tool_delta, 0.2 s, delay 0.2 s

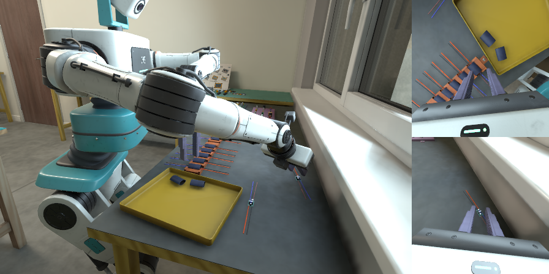R 308 334 643, 55 64 54, 70 0 -71, 30. L -44 316 691, 1 100 0, -77 1 -63, 40. Base. Camera 378, 1 34 94, 100 -3 0

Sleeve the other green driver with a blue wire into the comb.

R500500500500500500500 L535571514499499479500 B500500500
